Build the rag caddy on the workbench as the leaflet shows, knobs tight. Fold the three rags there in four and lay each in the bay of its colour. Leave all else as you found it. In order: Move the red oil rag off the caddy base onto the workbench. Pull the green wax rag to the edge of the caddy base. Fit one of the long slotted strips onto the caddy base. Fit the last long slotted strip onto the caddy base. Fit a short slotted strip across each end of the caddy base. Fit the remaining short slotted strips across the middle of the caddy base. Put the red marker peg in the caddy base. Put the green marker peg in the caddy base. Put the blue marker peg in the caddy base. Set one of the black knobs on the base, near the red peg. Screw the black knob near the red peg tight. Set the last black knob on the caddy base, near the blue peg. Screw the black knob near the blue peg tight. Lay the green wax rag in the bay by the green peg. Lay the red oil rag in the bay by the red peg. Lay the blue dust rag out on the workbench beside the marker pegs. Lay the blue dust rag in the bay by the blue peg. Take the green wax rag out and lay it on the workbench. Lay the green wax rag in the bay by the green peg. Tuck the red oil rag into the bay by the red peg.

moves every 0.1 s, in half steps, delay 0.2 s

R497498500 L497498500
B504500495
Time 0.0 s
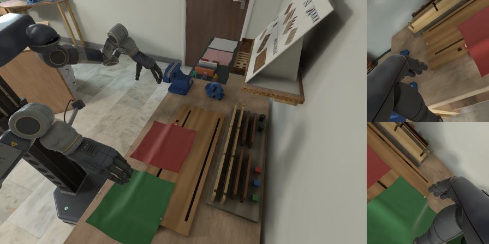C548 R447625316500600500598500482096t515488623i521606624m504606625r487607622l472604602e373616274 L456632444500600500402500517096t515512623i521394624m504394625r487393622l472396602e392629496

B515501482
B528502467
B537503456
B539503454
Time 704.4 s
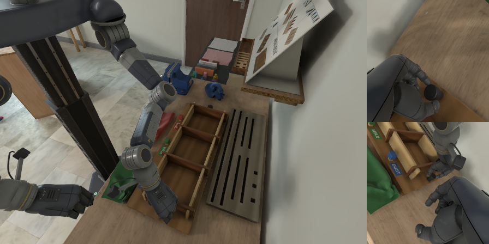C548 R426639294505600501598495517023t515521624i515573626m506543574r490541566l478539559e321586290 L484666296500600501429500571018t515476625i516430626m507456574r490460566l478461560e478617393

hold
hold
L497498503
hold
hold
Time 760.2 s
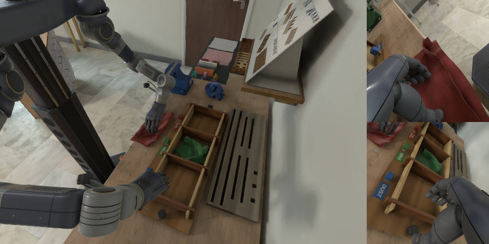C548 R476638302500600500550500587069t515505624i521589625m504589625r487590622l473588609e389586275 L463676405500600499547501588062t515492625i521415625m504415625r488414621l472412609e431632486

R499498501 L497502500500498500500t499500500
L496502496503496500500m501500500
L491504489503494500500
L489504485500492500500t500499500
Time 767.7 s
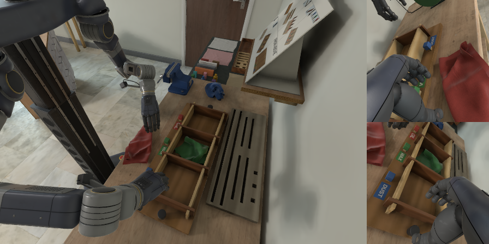C548 R473639303499600500550500587069t515505624i521589625m504589625r487590622l473588609e383586277 L459656389502599487483513598060t515491625i521415626m504416625r488415622l472413609e412638482

L490498505500498497500 B442500499
B442500500
L506502500 B447500500
B457500499
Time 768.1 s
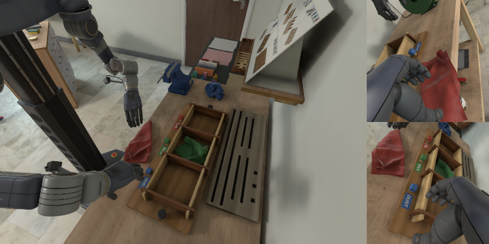C548 R448637311501600500550500587069t515505624i521589625m504589625r487590622l473588609e359586286 L435655398503599486483514598060t515491625i521415626m504416625r488415622l472413609e389638491

B469500499
B483500500
hold
hold
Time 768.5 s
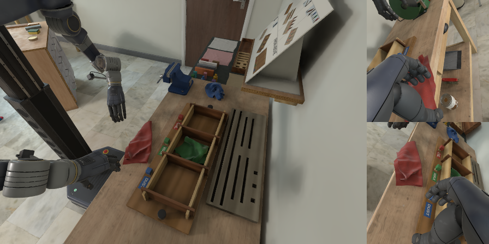C548 R432637317501600500550500587069t515505624i521589625m504589625r487590622l473588609e346586291 L419655404503599486483514598060t515491625i521416626m504416625r488415622l472413609e376638495

hold
hold
hold
hold
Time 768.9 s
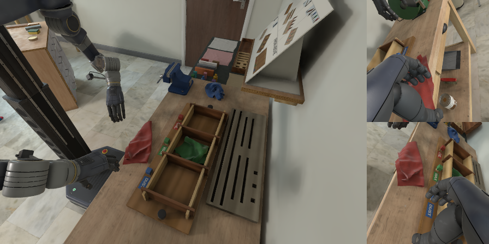C548 R434638317500600500550500587069t515505624i521589625m504589625r487590622l473588609e347586291 L420656403503599487483514598060t515491625i521416626m504416625r488415622l472413609e376638495

hold
hold
hold
hold
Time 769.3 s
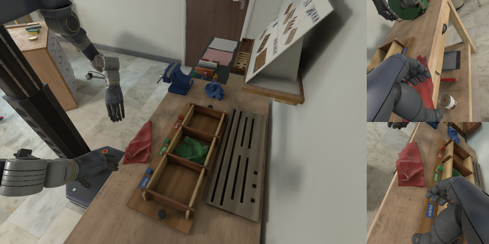C548 R433638317500600500550500587069t515505624i521589625m504589625r487590622l473588609e346586291 L419656404503599487483514598060t515491625i521416626m504416625r488415622l472413609e376638495

L502504513494498498500e498482533
L507510525486496495500i500499500e494462567
L514516539478494494500t500496500i500502500m500502500e482446583
L518520546474492496500t500499500i500501500m500501500r500501500e474436584
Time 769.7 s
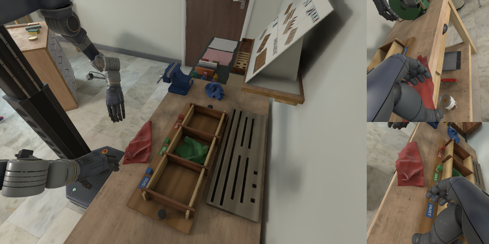C548 R433638317500600500550500587069t515505624i521589625m504589625r487590622l473588609e346586291 L420656405504599484482517597060t515491625i521415626m504416625r488415622l472413609e375634502

L520522547471490496500t500496500i500502500m500501500e475430577
L518522546473490495500t500501500i500500499e481434563
L519522539476490494500e487450545
L517522532477492496500i500499500m500499500e496464529
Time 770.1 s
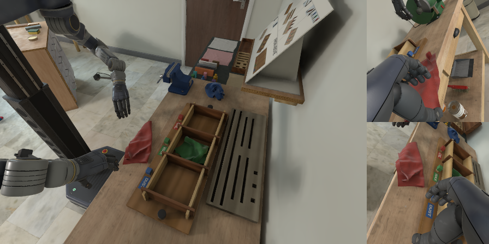C548 R433638317500600500550500587069t515505624i521589625m504589625r487590622l473588609e346586291 L424661414509593465477536591056t515488625i521417626m504417625r488416622l472413609e370619519

L519524527478494494500e501476517
L524530524480494493500e505492507
L527536521480494493500e505508494
L529540515475496492500e503526481
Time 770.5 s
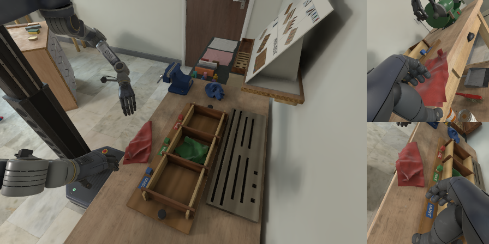C548 R433638317500600500550500587069t515505624i521589625m504589625r487590622l473588609e346586291 L429666420515586451474551582058t515489625i521416625m504416625r488416622l472413609e369614523

L532544512474496490500e498542466
L530540511478496491500e496544462
L522530509484498494500e498536469
L509516505490500496500e500522482
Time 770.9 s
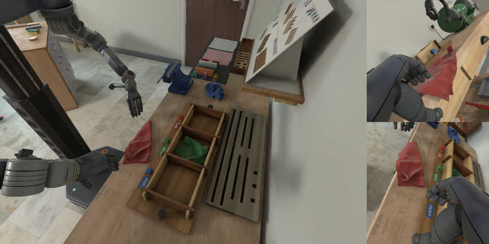C548 R433638317500600500550500587069t515505624i521589625m504589625r487590622l473588609e346586291 L436675423522575438475566571058t515489625i521416625m504416625r488416622l472413609e368621517

hold
hold
hold
L499500501
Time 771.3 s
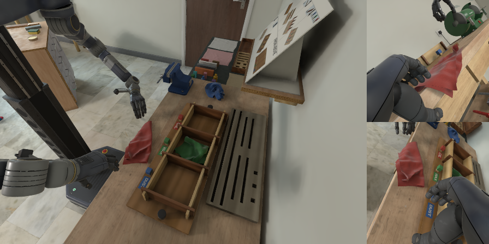C548 R433638317500600500550500587069t515505624i521589625m504589625r487590622l473588609e346586291 L439678424524570433476571566058t515489625i521416625m504416625r488416622l472413609e368624515

hold
L499500499
L502500494
L505500491t500501500r500499500
L509500487
L512500484t500502500i500499500m500499500l500499500
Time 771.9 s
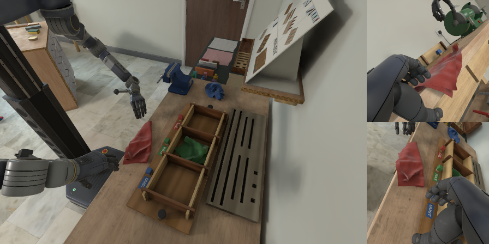C548 R433638317500600500550500587069t515505624i521589625m504589625r487590622l473588609e346586291 L439678423524571433476571566058t515489625i521416625m504416625r488416622l472413609e369625514

L510502482500502500500
L510502482t500502500i500498500m500498500r500499500l500499500
L512500484i500499500m500499500
L510500485i500499500m500499500r500498500l500499500
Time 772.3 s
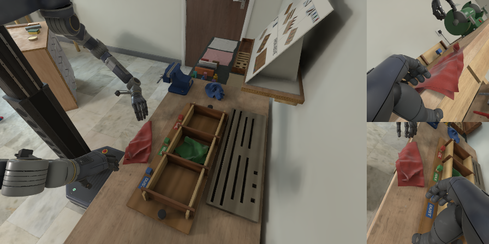C548 R433638317500600500550500587069t515505624i521589625m504589625r487590622l473588609e346586291 L442679419523571433477571567060t515491625i521415625m504415625r488415622l472412609e373627512

L512500484500502500500m500499500
L510500482t500502500i500499500l500499500
L512502484i500499500m500499500e509514481
L512502484i500498500m500499500r500499500l501499500e504516477
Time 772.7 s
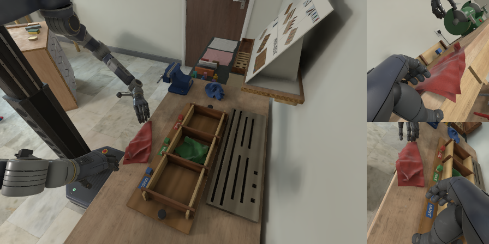C548 R433638317500600500550500587069t515505624i521589625m504589625r487590622l473588609e346586291 L445679415522571433477571567063t515492625i521414625m504414625r488413622l472411609e376628510

L510500482m500499500e507514480
L509500484t500501500m500498500r500498500e509512481
L509502484500502500500l500499500e509514481
L510500482m500499500e510514480
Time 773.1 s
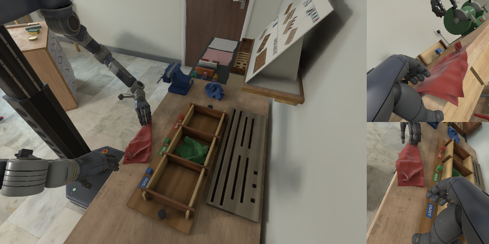C548 R433638317500600500550500587069t515505624i521589625m504589625r487590622l473588609e346586291 L447680411522571433477571567066t515494625i521412625m504413625r488412622l473411609e377631506

L506500481e506512481
L503500481e503510481
L502500480
L500498479
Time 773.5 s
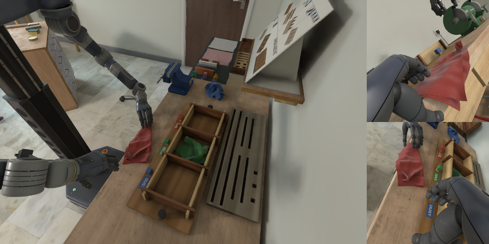C548 R433638317500600500550500587069t515505624i521589625m504589625r487590622l473588609e346586291 L449680407521571433478571567067t515494625i521412625m504412625r488411622l473410609e379634502

L497496479
L495496479
L492494482
L492492482
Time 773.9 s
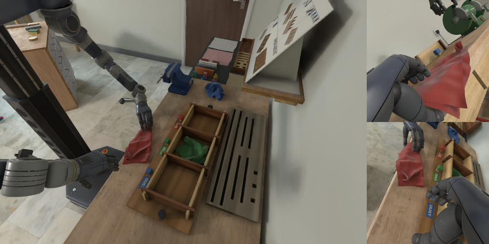C548 R433638317500600500550500587069t515505624i521589625m504589625r487590622l473588609e346586291 L450680403521571433478571567067t515494625i521412625m504412625r488411622l473410609e379635500

L490492481t500500499
L491492484
L492494488
L495496493
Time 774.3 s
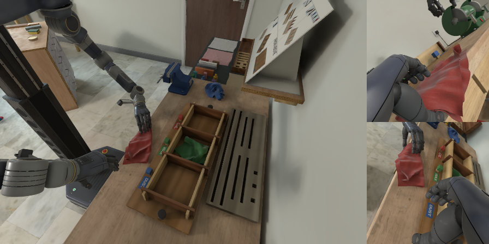C548 R433638317500600500550500587069t515505624i521589625m504589625r487590622l473588609e346586291 L448679398522571433478570567068t515495625i521412625m504412625r488411622l473410609e379636498

hold
L497498500
Lt500500501
hold
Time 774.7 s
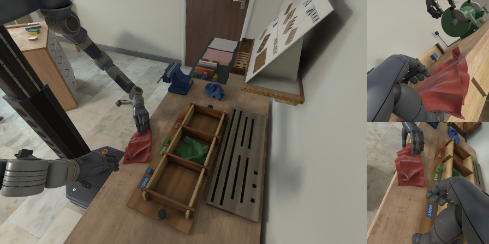C548 R433638317500600500550500587069t515505624i521589625m504589625r487590622l473588609e346586291 L447678396522571433478571567068t515495624i521412625m504412625r488411622l473410609e379636498

hold
Lt500499500
hold
Lt500498500i500501500m500501500r500501500l500501500
L496498502t500496500i500503500m500502500r500507500l500506500
L492498503t500497500m500504500r500504500l500503500
L489496506499500499500t500496500m500501500r500505500l500504500
L489496506t500490500i500505500m500503500r500504500l500503500
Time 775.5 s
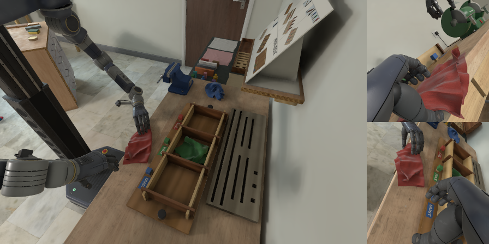C548 R433638317500600500550500587069t515505624i521589625m504589625r487590622l473588609e346586291 L447678396522571433478571567063t515492625i521415625m504414625r488416622l473414609e379636498

L488494505496500499500t500499500i500501500m500501500r500504500l500504500e493498505
L488494508494500498500t500495500i500504500m500504500r500504500l500504500
L491494508493500496500t499499500i500504500m500504500r500501500l500501500
L490494505493500496500t500496500i500505500m500505500r500503500l500502500
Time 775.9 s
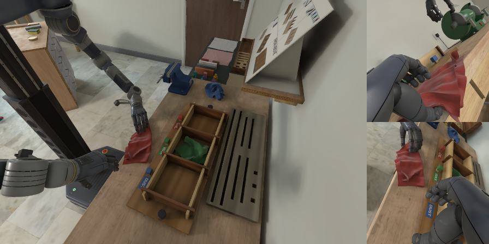C548 R433638317500600500550500587069t515505624i521589625m504589625r487590622l473588609e346586291 L445677398523569431479573565055t515487625i521418625m504416625r488420622l473419609e376636499

L492494506493500499500i500504500m500505500l500502500
L493494505493500499500i500502500m500501500r500504500l500504500
L495496503494502498500t500490498i500505499m500502499r500505500l500505500
L495496503494502498500t500495500i500505500m500505500
